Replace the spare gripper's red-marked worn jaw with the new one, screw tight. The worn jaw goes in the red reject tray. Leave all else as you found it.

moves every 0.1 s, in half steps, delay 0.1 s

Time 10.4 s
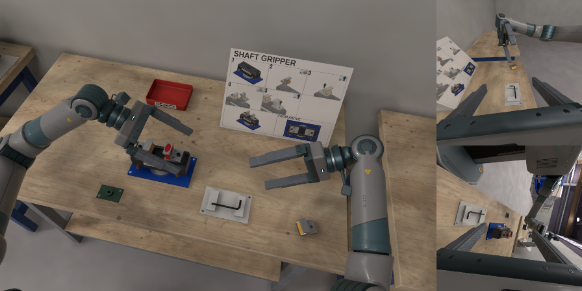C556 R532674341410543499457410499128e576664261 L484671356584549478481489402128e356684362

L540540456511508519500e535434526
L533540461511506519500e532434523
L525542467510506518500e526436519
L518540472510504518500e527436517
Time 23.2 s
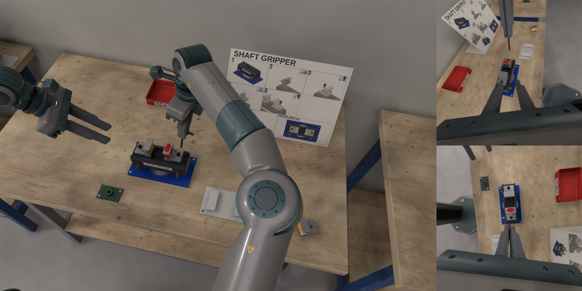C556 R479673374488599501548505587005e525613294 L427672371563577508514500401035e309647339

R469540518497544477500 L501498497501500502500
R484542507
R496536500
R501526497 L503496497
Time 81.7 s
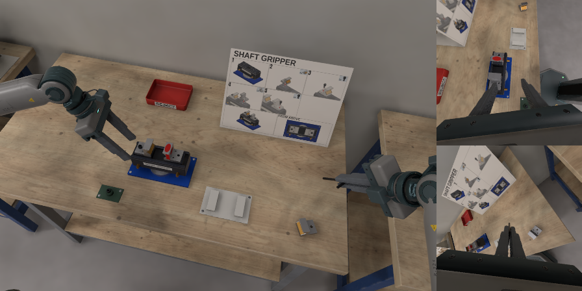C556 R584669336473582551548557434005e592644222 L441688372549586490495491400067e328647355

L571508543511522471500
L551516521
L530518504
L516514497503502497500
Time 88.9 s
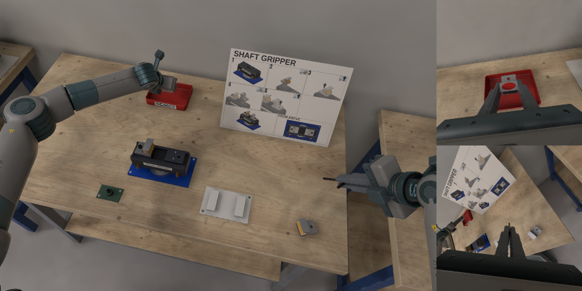C556 R584669336473582551548557434005e592644222 L457717464514577563598500478044e379657370

L498552496
L498528496502500499500
hold
L498500496
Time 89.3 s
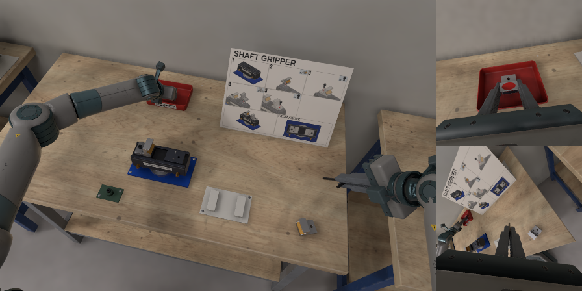C556 R584669336473582551548557434005e592644222 L456728464514577563598500478044e379662370

hold
hold
hold
L499500498500500500515
hold
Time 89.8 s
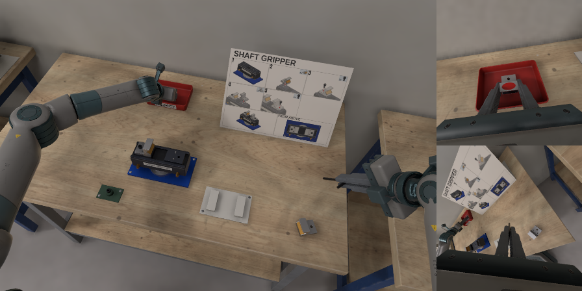C556 R584669336473582551548557434005e592644222 L456728464514576563598500478044e379663370

hold
hold
L498496496
L497484493
L494468487
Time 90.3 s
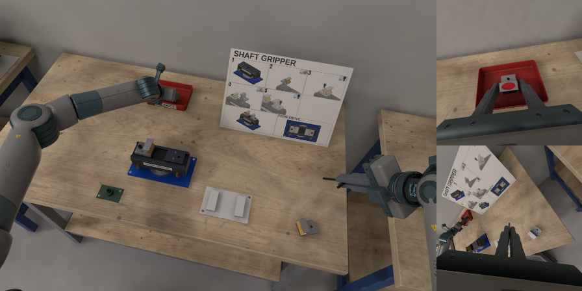C556 R584669336473582551548557434005e592644222 L456728464514576563598500478059e379663370

L494448481e487470501
L495432474
L508426457500504500500
L526432439498510501500
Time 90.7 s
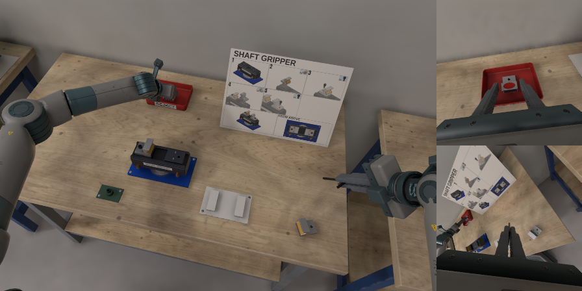C556 R584669336473582551548557434005e592644222 L456720461514576563598500478059e376659370

L552450418498518501500
L570470401498524501503
L585486391500528500500
L591492384500530500500e519496503
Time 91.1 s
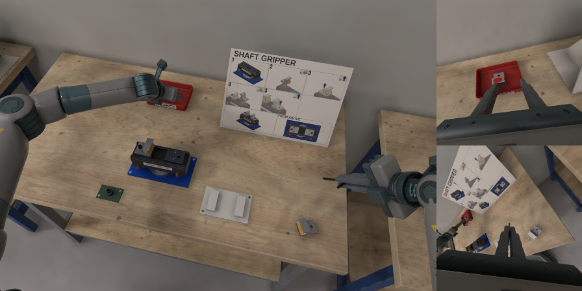C556 R584669336473582551548557434005e592644222 L464712447520576561595501469062e373654370

L593494383499530498500e523496503
L592494381499530498500e528494503
L590496382497528499500
L592496381498528501503
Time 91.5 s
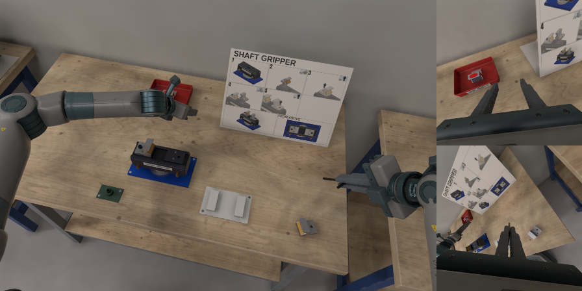C556 R584669336473582551548557434005e592644222 L479712428530576557588500453062e375653370

L592494381498530501500
L592494381500530500500
L592496381500530500500e557502501
L590496382499530498500e559500500
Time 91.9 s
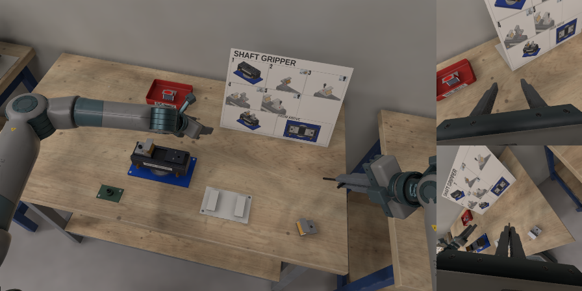C556 R584669336473582551548557434005e592644222 L494711408539576551579500439065e382653371

L590496382499530498500e567494499
L590496382499530498503
L590494382500528500500
L589494380500528500500
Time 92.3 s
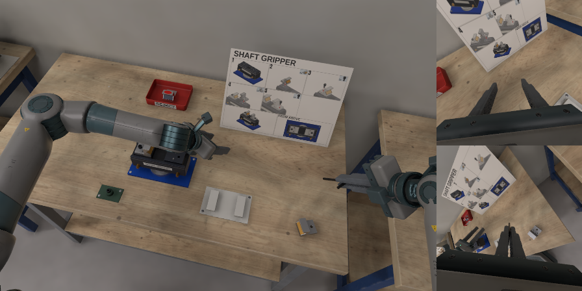C556 R584669336473582551548557434005e592644222 L509711389547576544568500427068e392653370

L589494380500530500500e585498489
L589494380498530501500
L589494380499530498500
L589494380499530498503
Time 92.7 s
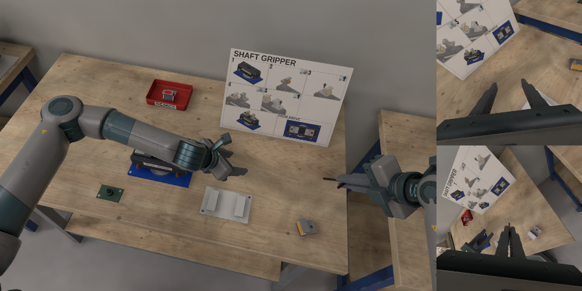C556 R584669336473582551548557434005e592644222 L524710369553577536555500417068e405652369

L588496381499530498500e590500476
L589494380500530500500
L588494381500528500500
L587494379500528500500
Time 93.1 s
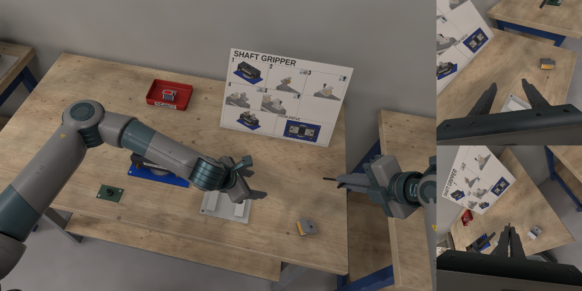C556 R584669336473582551548557434005e592644222 L539710350559576526541500409071e419652365

L587494379499530498500
L587496383499530498500e591502458
L581502397499526498500
L574508415500520500500
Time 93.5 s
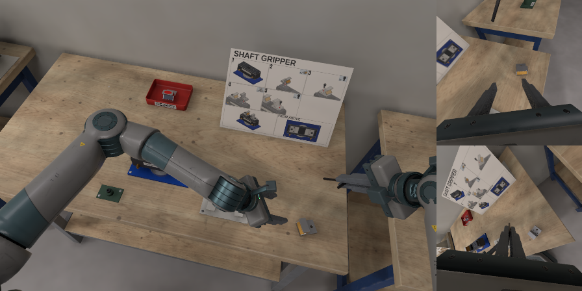C556 R584669336473582551548557434005e592644222 L554710330562577516525500403071e434653358

L557516446499514498500
L538520472
L519518494
L509510500
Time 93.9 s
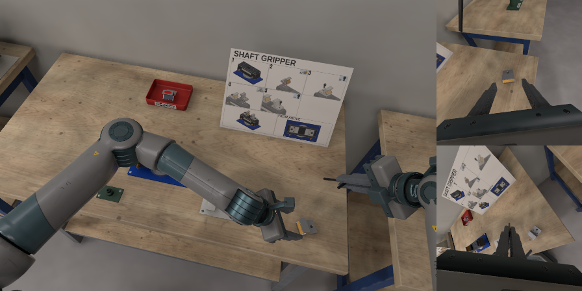C556 R585669336473582551548558434005e592644222 L563712321563577511518500402071e444655352

L503506501
hold
hold
hold
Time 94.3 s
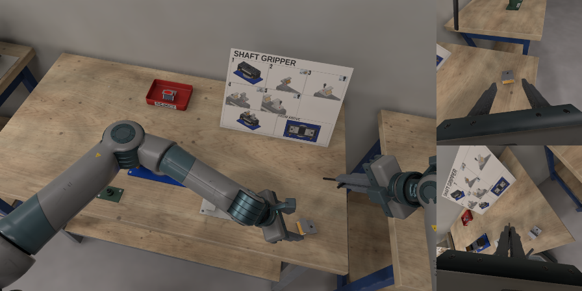C556 R584669336473582551548558434005e592644222 L564714321564576511517500402071e445656352

hold
hold
hold
L496498502
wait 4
L517522508
L538548516
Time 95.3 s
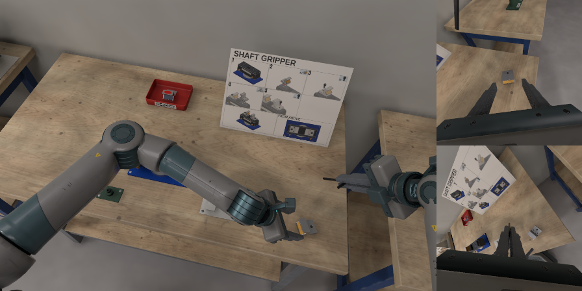C556 R584669336473582551548557434005e592644222 L564714322564576511517500402071e445656352

L552568519
L555570515
L546558510
L534542507
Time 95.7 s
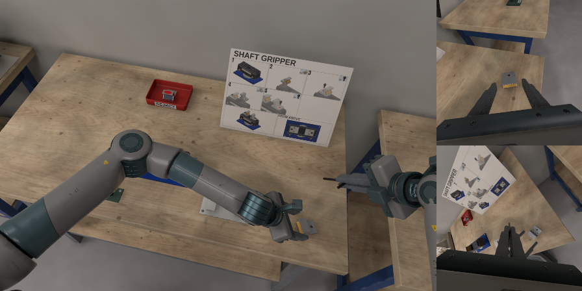C556 R585669336473582551548557434005e592644222 L571723324563577511517500402071e450663348

L519522505502500499500
hold
L500502500
hold
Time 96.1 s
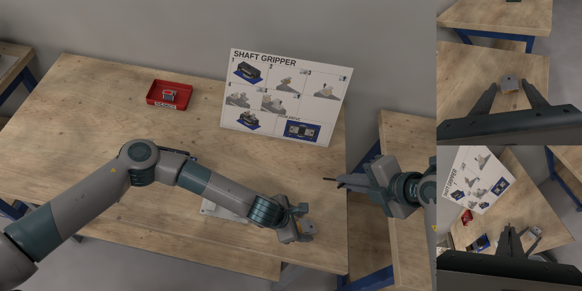C556 R584669336473582551548557434005e592644222 L576729325563576511517500402071e453666345

L497498497500500500460
L497498499500500500460
L497496499500500500460
L497496499500500500460
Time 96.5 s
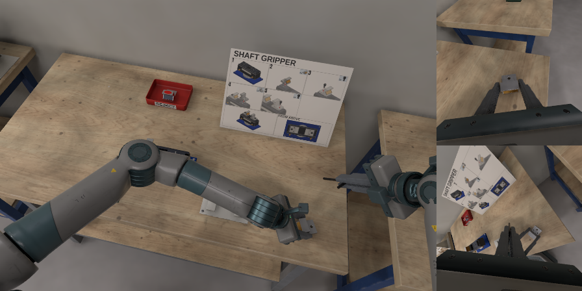C556 R584669336473582551548558434005e592644222 L576729325563577511517500401043e453667344

L497496499500500500490
L497496499500500500490
L497496499500500500490
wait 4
L497482499
L496466500
L485444505
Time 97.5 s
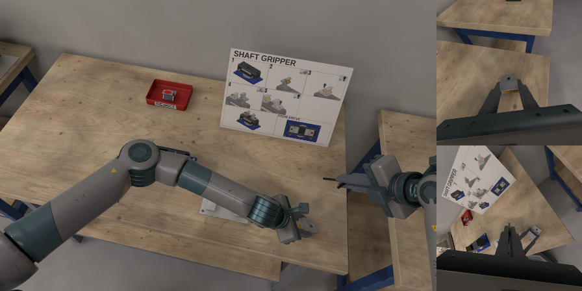C556 R584669336473582551548557434005e592644222 L576729325563577511517500402044e453666344

L468432512499502498500e476454526
L436426528499506498500e440454548
L407432541500510500500e412460563
L387440552500512500500e393464569
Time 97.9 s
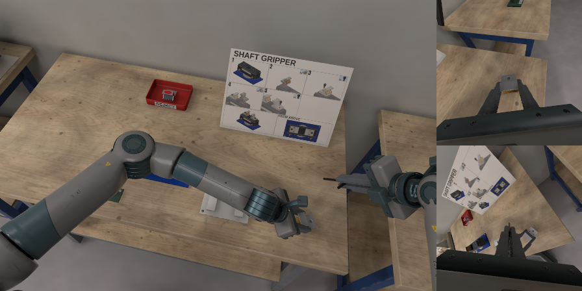C556 R585669335473582551548558434005e592645222 L572720327563577510516500401044e449660348

L377448554500512500500e381470567
L375452555500514500500e375468563
L375452555500514500500
L374452555500514500500
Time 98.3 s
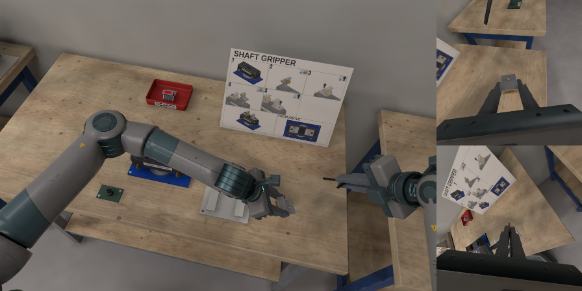C556 R584669336473582551548557434005e592644222 L554711336564576506510500400044e430654360

L374452555500512500500
L374452555500512500500
L374454557500512500500e371478524
L374452557500514500500e368476517
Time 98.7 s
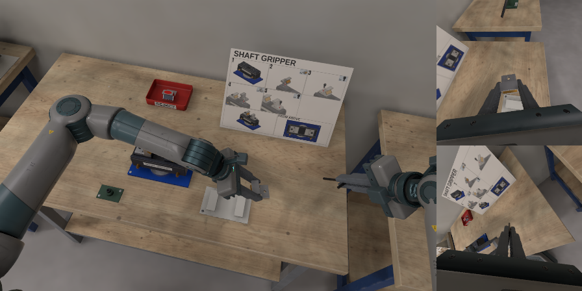C556 R584669336473582551548558434005e592644222 L534704345564577502502500400044e409650368

L374452555498514501500
L374454555498514501500
L374452555500514500500
L373454558500512500500
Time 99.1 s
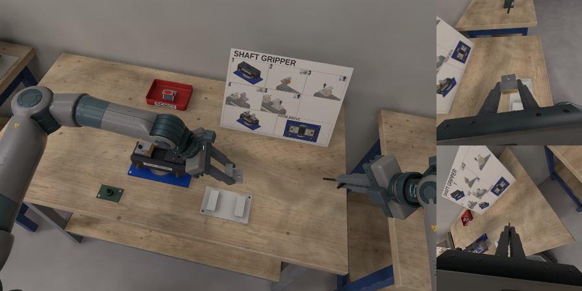C556 R584669336473582551548558434005e592645222 L514697355564577497495500400044e387646370

L372454556500512500500
L372456556500512500500e387498482
L372460556500514500500e392500477
L371472559500514500500e395508474
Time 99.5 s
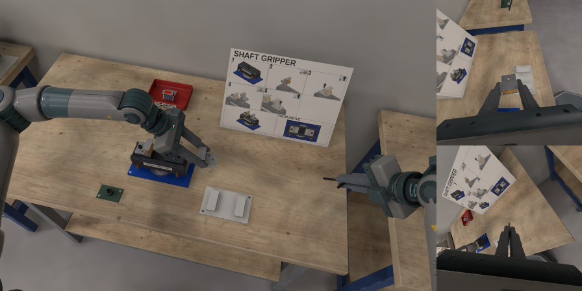C556 R584669336473582551548558434005e592645222 L494690365563577492488500401044e366646369

L374484557499512498500e405512472
L394510547499510498500
L419532535500508500500
L453542518
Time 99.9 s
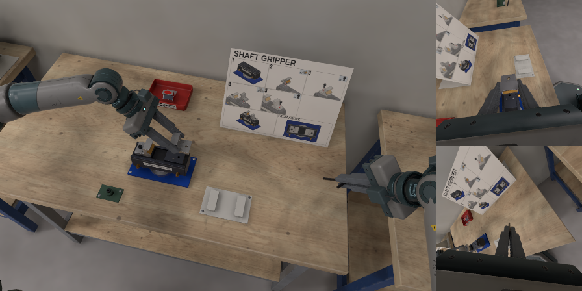C556 R584669336473582551548557434005e592645222 L474687375563577488481500402044e349647365

L478538510
L492526501
L497516499
L497506499
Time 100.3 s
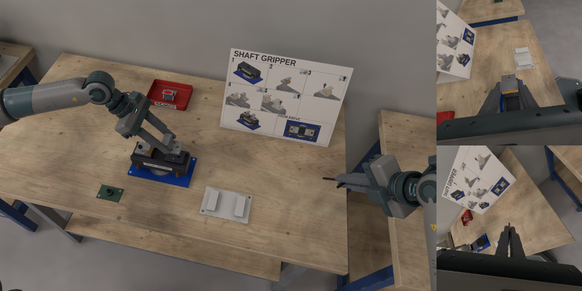C556 R584669336473582551548557434005e592645222 L469694377562577486479500402044e345651363

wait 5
L498496496
L500496496
hold
hold
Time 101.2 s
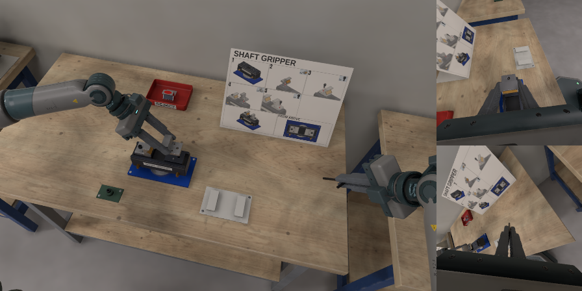C556 R584669336473582551548557434005e592645222 L469695377562577486479500402044e345651363

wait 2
L497526499499500498500
L497552497
L497558497
L497540499
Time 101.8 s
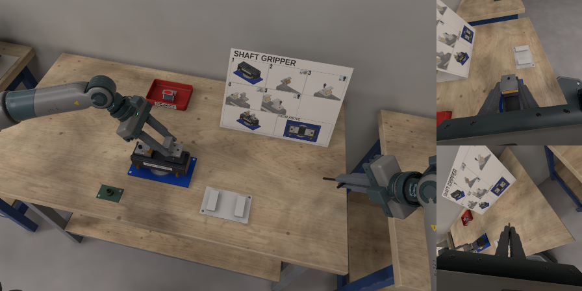C556 R584669336473582551548557434005e592645222 L469699377562577486479500402044e345653363

L497524499
L499514498
L498508496
hold
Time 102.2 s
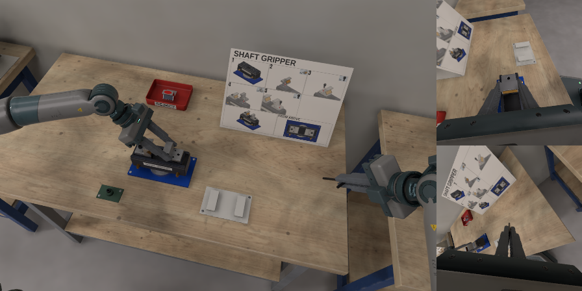C556 R584669336473582551548557434005e592645222 L469705377563577486479500402044e344656363

hold
hold
hold
L499498498500500500518
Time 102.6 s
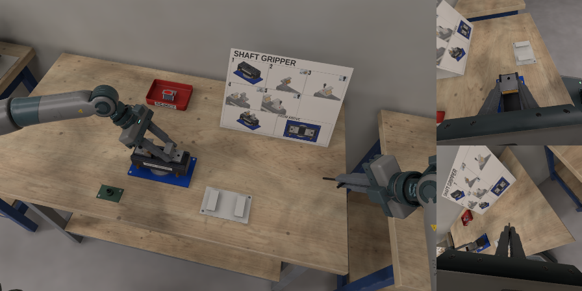C556 R584669336473582551548557434005e592645222 L469706377563577486479500402044e344656363

hold
hold
hold
L493494499
L485482500
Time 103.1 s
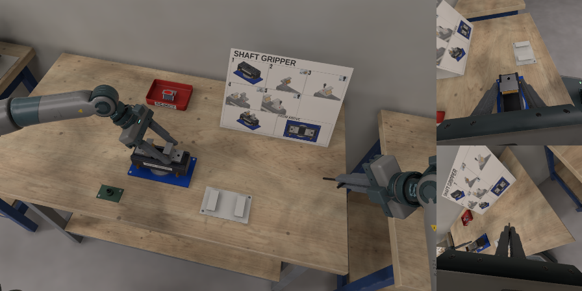C556 R584669336473582551548557434005e592645222 L469706377563577486479500402062e344656363

L473464503
L463446505499498503500
L452432499496492511494
L443424490493480523500e489442494
